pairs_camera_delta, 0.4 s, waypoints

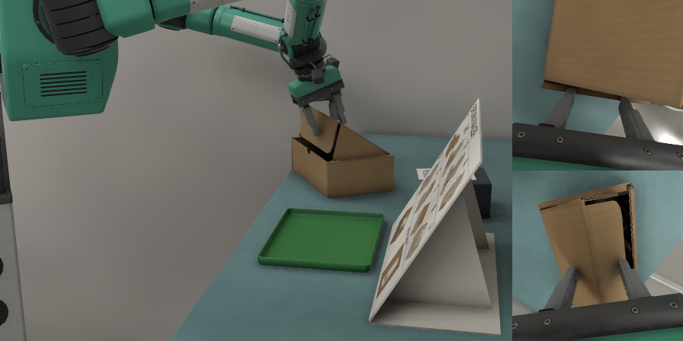R 163 -103 1917, 33 87 37, -89 41 -18, 57. L 158 -99 2073, 13 99 -6, -96 11 -27, 61. Base. Camera 1475, -2 -96 -29

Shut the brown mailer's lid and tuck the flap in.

R: position x=-11 y=+24 z=+3 rotation rx=+0.2 ry=-0.2 rz=-1.2 grip=-5 | L: position x=-1 y=+11 z=+3 rotation rx=+0.8 ry=+0.0 rz=+0.2 grip=-1 | base forward=-1 left=+0 turn_left=+0.0
